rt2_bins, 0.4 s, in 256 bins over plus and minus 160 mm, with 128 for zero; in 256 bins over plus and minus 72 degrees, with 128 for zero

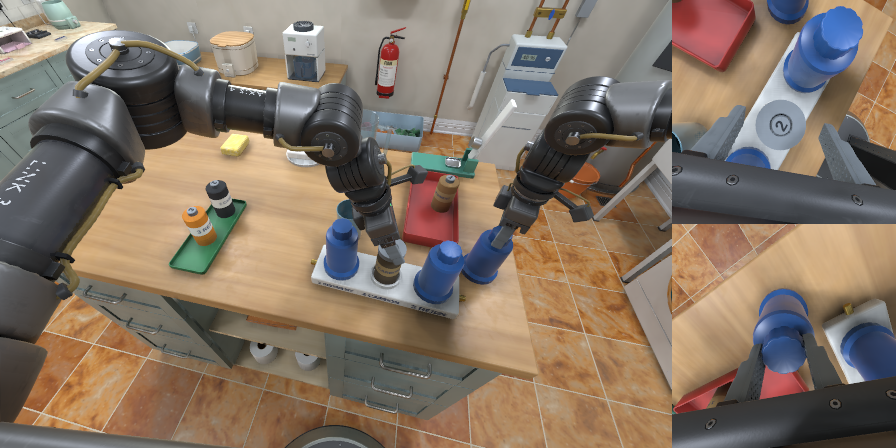R 556 -316 142, 0 1 -100, -89 45 0, 41. L 497 -79 171, 6 -42 -91, -99 -13 0, 80. Base. Head 5 49. Camera 128 6 635, 65 6 -75, 9 -100 0

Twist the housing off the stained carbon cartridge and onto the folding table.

0 128 128 127 128 128 128 112 129 129 118 128 128 129 90 128 128 128 128 128
